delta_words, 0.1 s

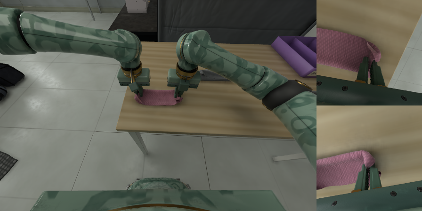R 86 372 295, -5 100 1, 100 5 -5, 5. L -85 374 304, 3 100 0, -100 3 4, 7. Base. Head 0 57. Camera 400, 0 84 54, 100 0 0

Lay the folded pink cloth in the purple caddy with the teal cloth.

R up 26 away 5 close 1 L up 27 away 6 B500500500 E499500
